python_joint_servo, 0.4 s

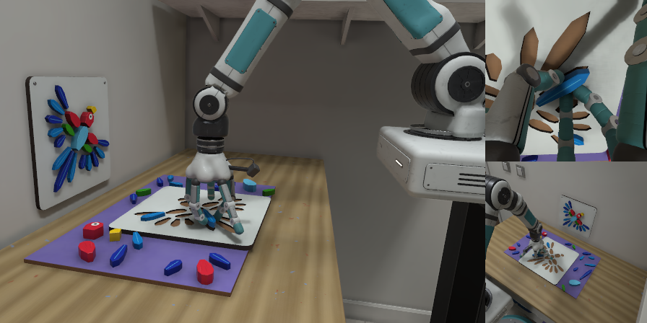R joints -9 36 113 0 31 -22, 538 73 41, 0 0 -100, 86 51 0, 18, tips 0 -18 146, 106 -35 135, 10 13 147, -9 13 147, -106 -35 135. Torso joints 689. Base. Camera 335 817 350, 17 -96 -23, -98 -18 5
arm.servo_j([-0.151, 0.628, 1.968, -0.002, 0.546, -0.386])
arm.gripper.move(0.018)
arm.move_thumb(0.000, -0.018, 0.146)
arm.move_index(0.106, -0.035, 0.135)
arm.move_middle(0.010, 0.013, 0.147)
arm.move_ring(-0.009, 0.013, 0.147)
arm.move_little(-0.106, -0.035, 0.135)
torso.move(0.689)
base.move(0.000, 0.000, 0.000)

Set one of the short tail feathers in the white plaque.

arm.servo_j([-0.150, 0.635, 1.967, 0.001, 0.537, -0.389])
arm.gripper.move(0.015)
arm.move_thumb(0.000, -0.017, 0.146)
arm.move_index(0.110, -0.036, 0.131)
arm.move_middle(0.010, 0.012, 0.146)
arm.move_ring(-0.009, 0.012, 0.146)
arm.move_little(-0.110, -0.036, 0.131)
